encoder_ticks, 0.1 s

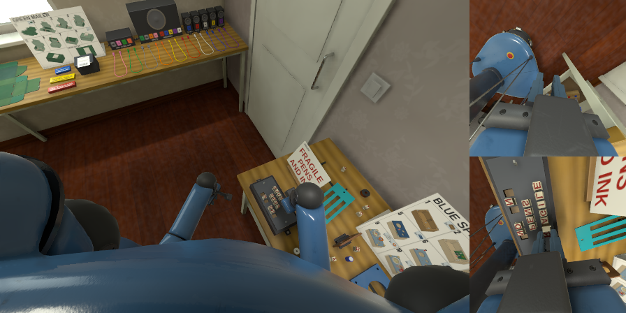R joints -13 -18 132 -2 -105 -21, 338 -162 861, 17 0 -99, 55 -83 9, 13. L joints -10 -11 98 0 -86 79, 356 167 698, 0 0 -100, 93 -36 0, 20. Torso joints 677. Base. Camera 96 12 1587, 50 9 -86, 17 -98 0
1895,1842,3554,2023,853,1805,13,1932,1918,3161,2046,1067,2951,20,677,0,0,2048

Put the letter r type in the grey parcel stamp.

1895,1839,3548,2023,863,1805,11,1932,1918,3161,2046,1067,2951,20,677,0,0,2048
